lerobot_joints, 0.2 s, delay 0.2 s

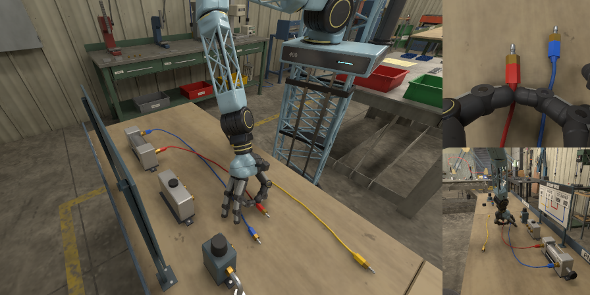R joints 29 70 33 112 -29 -3 27, 674 122 880, 22 48 -85, 95 -31 7, 0, tips 0 -14 159, 30 93 177, 0 7 162, -30 102 174. Torso joints 738. Base. Camera 1070 328 1439, -60 -53 -60, -66 75 -1
{"j1.pos": 29.4, "j2.pos": 70.3, "j3.pos": 32.6, "j4.pos": 111.5, "j5.pos": -28.5, "j6.pos": -2.7, "j7.pos": 27.3, "grip.pos": 0, "thumb_x.pos": 0.0, "thumb_y.pos": -14.5, "thumb_z.pos": 159.1, "index_x.pos": 30.3, "index_y.pos": 92.7, "index_z.pos": 177.2, "middle_x.pos": 0.0, "middle_y.pos": 7.0, "middle_z.pos": 161.6, "ring_x.pos": -30.3, "ring_y.pos": 101.7, "ring_z.pos": 173.5, "t1.pos": 737.9, "forward.pos": 0.0, "left.pos": 0.0, "turn_left.pos": 0.0}

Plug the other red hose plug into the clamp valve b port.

{"j1.pos": 26.2, "j2.pos": 65.2, "j3.pos": 29.4, "j4.pos": 115.0, "j5.pos": -23.9, "j6.pos": -6.8, "j7.pos": 30.5, "grip.pos": 0, "thumb_x.pos": 0.0, "thumb_y.pos": 0.1, "thumb_z.pos": 150.4, "index_x.pos": 30.3, "index_y.pos": 93.7, "index_z.pos": 176.2, "middle_x.pos": 0.0, "middle_y.pos": -15.1, "middle_z.pos": 146.1, "ring_x.pos": -30.3, "ring_y.pos": 95.0, "ring_z.pos": 176.4, "t1.pos": 737.9, "forward.pos": 0.1, "left.pos": 0.0, "turn_left.pos": 0.0}
